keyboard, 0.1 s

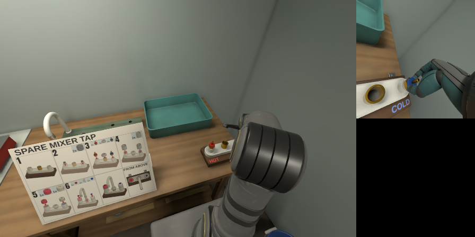R 294 552 467, -2 100 1, 55 0 83, 9, tips 12 24 104, 13 55 106, 6 38 52. Base. Camera 656, 0 68 73, 100 0 0

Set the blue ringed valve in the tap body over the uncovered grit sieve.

> e8 x9 thumb 1 0 0
